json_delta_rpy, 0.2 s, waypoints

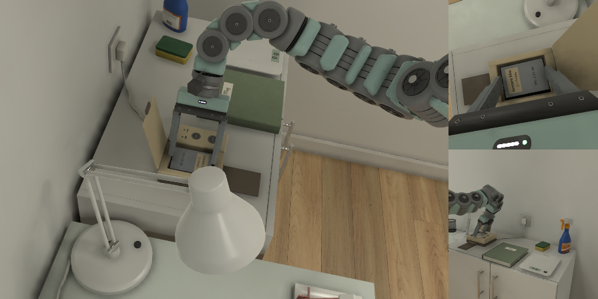R 605 114 64, -13 46 -88, 96 27 0, 86. Base. Camera 374 774 898, 16 -64 -75, -91 -40 15

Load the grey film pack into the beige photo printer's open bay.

{"arm": {"position": {"x": 0.1, "y": 0.1, "z": 0.2}, "rotation": {"roll": -0.6, "pitch": -0.4, "yaw": -0.5}, "grip": 0.60}, "base": {"forward": 0.1, "left": 0.0, "turn_left": 0.0}}
